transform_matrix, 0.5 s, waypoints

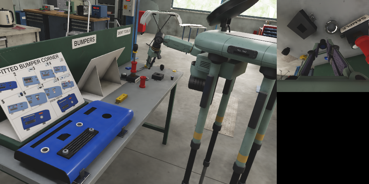R 752 -177 122, 34 -12 -93, 27 96 -3, 23. Base. Camera -306 1137 626, 60 -69 -41, -72 -69 9
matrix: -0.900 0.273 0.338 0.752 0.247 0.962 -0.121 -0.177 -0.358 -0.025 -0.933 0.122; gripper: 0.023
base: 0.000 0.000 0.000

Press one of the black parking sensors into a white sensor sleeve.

matrix: -0.945 -0.037 0.325 0.684 -0.037 0.999 0.009 0.008 -0.325 -0.004 -0.946 0.152; gripper: 0.015
